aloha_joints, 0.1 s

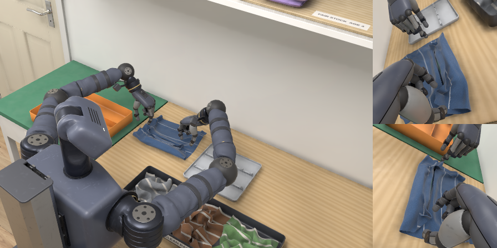R joints 87 11 -82 53 113 -72 -43, 610 32 75, -13 0 -99, 10 99 -1, 22, tips 15 21 125, 15 73 125, 6 43 74, -10 40 66, -21 39 59. L joints 82 46 -75 67 115 -82 -55, 593 254 75, -14 -2 -99, -24 97 1, 22, tips 15 -21 124, 15 -72 125, 7 -43 74, -10 -40 66, -22 -39 59. Torso joints 546. Camera -437 -707 1183, 64 45 -62, 61 -79 5
[1.426, 0.801, -1.302, 1.165, 2.012, -1.425, -0.953, 0.23, 0.015, -0.021, 0.124, 0.015, -0.072, 0.125, 0.007, -0.043, 0.074, -0.010, -0.040, 0.066, -0.022, -0.039, 0.059, 1.511, 0.187, -1.431, 0.932, 1.972, -1.250, -0.758, 0.23, 0.015, 0.021, 0.125, 0.015, 0.073, 0.125, 0.006, 0.043, 0.074, -0.010, 0.040, 0.066, -0.021, 0.039, 0.059, 0.546]

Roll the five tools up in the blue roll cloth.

[1.440, 0.894, -1.292, 1.318, 1.963, -1.328, -0.789, 0.22, 0.015, -0.021, 0.124, 0.015, -0.072, 0.125, 0.007, -0.043, 0.074, -0.010, -0.040, 0.066, -0.021, -0.039, 0.059, 1.548, 0.283, -1.457, 1.124, 1.902, -1.148, -0.539, 0.23, 0.015, 0.021, 0.125, 0.015, 0.073, 0.125, 0.006, 0.043, 0.074, -0.010, 0.041, 0.066, -0.021, 0.039, 0.060, 0.546]
